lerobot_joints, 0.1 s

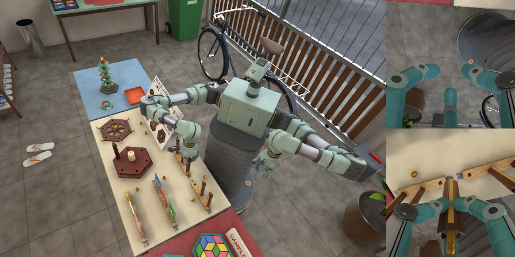R joints 97 38 -83 119 -121 120 31, 417 -152 228, 0 0 -100, -99 -17 0, 8, tips 0 -10 146, 10 6 146, -13 8 146. L joints 117 49 -88 133 -101 116 -44, 329 202 301, 0 0 -100, 0 -100 0, 33, tips 0 24 147, 21 -12 147, -21 -12 147. Torso joints 320. Base. Camera 1010 120 1241, -60 -26 -76, -47 88 7
{"right_j1.pos": 96.9, "right_j2.pos": 38.5, "right_j3.pos": -82.6, "right_j4.pos": 118.9, "right_j5.pos": -120.7, "right_j6.pos": 120.1, "right_j7.pos": 30.7, "right_grip.pos": 6, "right_thumb_x.pos": 0.0, "right_thumb_y.pos": -10.2, "right_thumb_z.pos": 145.7, "right_index_x.pos": 10.0, "right_index_y.pos": 5.6, "right_index_z.pos": 145.6, "right_middle_x.pos": -12.7, "right_middle_y.pos": 7.8, "right_middle_z.pos": 145.9, "left_j1.pos": 116.9, "left_j2.pos": 49.4, "left_j3.pos": -87.7, "left_j4.pos": 132.7, "left_j5.pos": -100.6, "left_j6.pos": 115.8, "left_j7.pos": -43.8, "left_grip.pos": 23, "left_thumb_x.pos": 0.0, "left_thumb_y.pos": 24.4, "left_thumb_z.pos": 146.7, "left_index_x.pos": 21.2, "left_index_y.pos": -12.3, "left_index_z.pos": 146.8, "left_middle_x.pos": -21.2, "left_middle_y.pos": -12.3, "left_middle_z.pos": 146.8, "t1.pos": 320.0, "forward.pos": 0.0, "left.pos": 0.0, "turn_left.pos": 0.0}

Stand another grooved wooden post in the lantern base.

{"right_j1.pos": 100.5, "right_j2.pos": 46.7, "right_j3.pos": -82.6, "right_j4.pos": 118.3, "right_j5.pos": -119.4, "right_j6.pos": 123.4, "right_j7.pos": 30.1, "right_grip.pos": 0, "right_thumb_x.pos": 0.0, "right_thumb_y.pos": 6.2, "right_thumb_z.pos": 136.4, "right_index_x.pos": -10.3, "right_index_y.pos": -6.3, "right_index_z.pos": 131.4, "right_middle_x.pos": 8.6, "right_middle_y.pos": -5.2, "right_middle_z.pos": 131.8, "left_j1.pos": 116.9, "left_j2.pos": 49.4, "left_j3.pos": -87.7, "left_j4.pos": 132.7, "left_j5.pos": -100.6, "left_j6.pos": 115.8, "left_j7.pos": -43.8, "left_grip.pos": 23, "left_thumb_x.pos": 0.0, "left_thumb_y.pos": 24.2, "left_thumb_z.pos": 146.7, "left_index_x.pos": 21.2, "left_index_y.pos": -11.8, "left_index_z.pos": 147.1, "left_middle_x.pos": -21.2, "left_middle_y.pos": -11.9, "left_middle_z.pos": 147.1, "t1.pos": 320.0, "forward.pos": -0.1, "left.pos": 0.1, "turn_left.pos": 0.0}
